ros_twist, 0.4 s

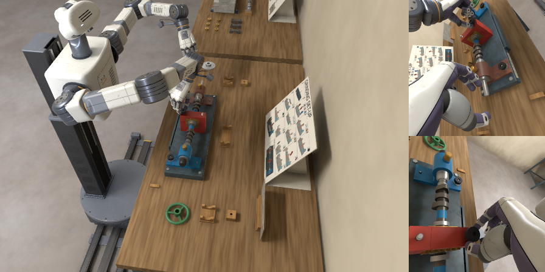R 443 1 152, 0 0 -100, -50 -87 0, 13, tips 16 26 125, 15 64 126, 7 44 72, -10 41 64, -21 40 58. L 420 323 207, 25 7 -97, -24 97 1, 48, tips 15 -15 124, 24 -78 125, 6 -78 125, -10 -41 66, -22 -39 60. Base. Camera 691 -1043 1145, -10 67 -74, 99 14 0

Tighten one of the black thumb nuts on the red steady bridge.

right_twist: {linear: {x: 0.000, y: 0.000, z: 0.000}, angular: {x: 0.00, y: 0.00, z: 0.00}}
right_gripper: {position: 0.016}
right_thumb: {thumb_x: -0.037, thumb_y: 0.002, thumb_z: 0.001}
right_index: {index_x: 0.032, index_y: -0.003, index_z: 0.000}
right_middle: {middle_x: 0.000, middle_y: 0.000, middle_z: 0.000}
right_ring: {ring_x: 0.000, ring_y: 0.000, ring_z: 0.000}
right_little: {little_x: 0.000, little_y: 0.000, little_z: 0.000}
left_twist: {linear: {x: 0.000, y: 0.000, z: 0.000}, angular: {x: 0.00, y: 0.00, z: 0.00}}
left_gripper: {position: 0.048}
left_thumb: {thumb_x: 0.000, thumb_y: 0.000, thumb_z: 0.000}
left_index: {index_x: 0.000, index_y: 0.000, index_z: 0.000}
left_middle: {middle_x: 0.000, middle_y: 0.000, middle_z: 0.000}
left_ring: {ring_x: 0.000, ring_y: 0.000, ring_z: 0.000}
left_little: {little_x: 0.000, little_y: 0.000, little_z: 0.000}
cmd_vel: {linear: {x: 0.000, y: 0.000}, angular: {z: 0.000}}
